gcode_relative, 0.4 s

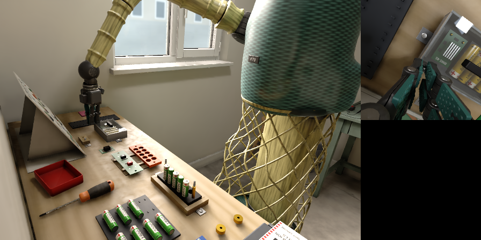R 805 -330 57, 1 1 -100, -49 87 0, 8. Base. Camera 872 729 484, -41 -83 -38, -91 42 6

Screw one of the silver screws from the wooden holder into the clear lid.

G91 G1 X-0.2 Y-12.5 Z-0.1 A-0.1 B0.2 C-51.6 S0.0
